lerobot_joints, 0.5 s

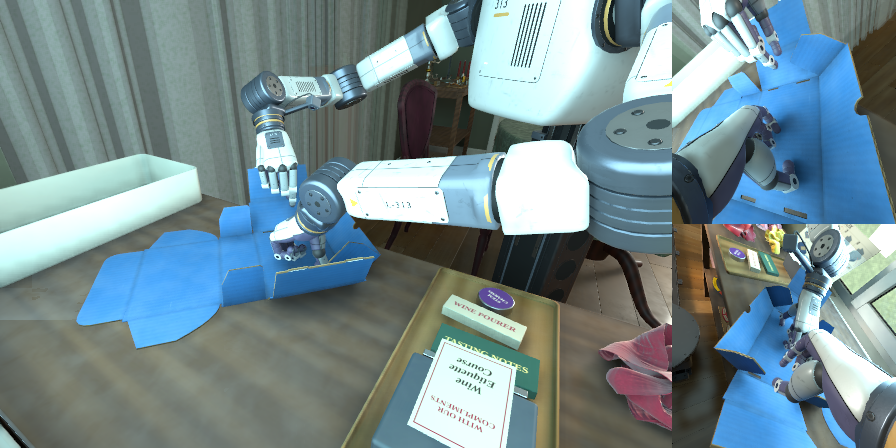R joints 53 33 -60 84 90 -72 -48, 528 -86 808, -9 0 -100, 3 100 0, 9, tips 15 29 124, 15 64 125, 7 43 74, -10 40 66, -21 40 59. L joints 60 35 -87 87 80 -40 -12, 524 50 729, -11 -6 -99, -48 88 1, 30, tips 16 -16 107, 16 -79 108, 6 -44 74, -10 -40 66, -22 -39 60. Torso joints 654. Camera 632 576 1099, -26 -84 -47, -96 29 2
{"right_j1.pos": 53.3, "right_j2.pos": 32.6, "right_j3.pos": -59.9, "right_j4.pos": 84.1, "right_j5.pos": 89.8, "right_j6.pos": -72.4, "right_j7.pos": -48.2, "right_grip.pos": 10, "right_thumb_x.pos": 14.6, "right_thumb_y.pos": 29.4, "right_thumb_z.pos": 124.0, "right_index_x.pos": 15.1, "right_index_y.pos": 64.4, "right_index_z.pos": 125.3, "right_middle_x.pos": 6.6, "right_middle_y.pos": 43.1, "right_middle_z.pos": 73.9, "right_ring_x.pos": -10.0, "right_ring_y.pos": 40.2, "right_ring_z.pos": 66.2, "right_little_x.pos": -21.3, "right_little_y.pos": 39.7, "right_little_z.pos": 58.7, "left_j1.pos": 59.9, "left_j2.pos": 34.7, "left_j3.pos": -86.9, "left_j4.pos": 87.4, "left_j5.pos": 80.4, "left_j6.pos": -39.9, "left_j7.pos": -11.9, "left_grip.pos": 31, "left_thumb_x.pos": 15.7, "left_thumb_y.pos": -16.3, "left_thumb_z.pos": 107.0, "left_index_x.pos": 15.8, "left_index_y.pos": -78.7, "left_index_z.pos": 107.7, "left_middle_x.pos": 5.9, "left_middle_y.pos": -43.6, "left_middle_z.pos": 74.3, "left_ring_x.pos": -10.0, "left_ring_y.pos": -40.2, "left_ring_z.pos": 66.2, "left_little_x.pos": -21.6, "left_little_y.pos": -38.9, "left_little_z.pos": 59.9, "t1.pos": 654.4}

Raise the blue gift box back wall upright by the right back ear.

{"right_j1.pos": 61.6, "right_j2.pos": 23.0, "right_j3.pos": -58.4, "right_j4.pos": 61.9, "right_j5.pos": 89.0, "right_j6.pos": -73.0, "right_j7.pos": -62.3, "right_grip.pos": 9, "right_thumb_x.pos": 14.6, "right_thumb_y.pos": 29.5, "right_thumb_z.pos": 124.0, "right_index_x.pos": 15.0, "right_index_y.pos": 64.2, "right_index_z.pos": 125.3, "right_middle_x.pos": 6.5, "right_middle_y.pos": 43.7, "right_middle_z.pos": 73.9, "right_ring_x.pos": -10.0, "right_ring_y.pos": 40.2, "right_ring_z.pos": 66.2, "right_little_x.pos": -20.9, "right_little_y.pos": 38.9, "right_little_z.pos": 59.5, "left_j1.pos": 57.9, "left_j2.pos": 34.2, "left_j3.pos": -87.1, "left_j4.pos": 85.1, "left_j5.pos": 82.2, "left_j6.pos": -38.3, "left_j7.pos": -15.4, "left_grip.pos": 35, "left_thumb_x.pos": 13.4, "left_thumb_y.pos": -12.0, "left_thumb_z.pos": 110.7, "left_index_x.pos": 15.0, "left_index_y.pos": -79.8, "left_index_z.pos": 107.6, "left_middle_x.pos": 5.9, "left_middle_y.pos": -43.7, "left_middle_z.pos": 74.2, "left_ring_x.pos": -10.4, "left_ring_y.pos": -40.3, "left_ring_z.pos": 66.5, "left_little_x.pos": -21.4, "left_little_y.pos": -38.9, "left_little_z.pos": 59.9, "t1.pos": 653.0}
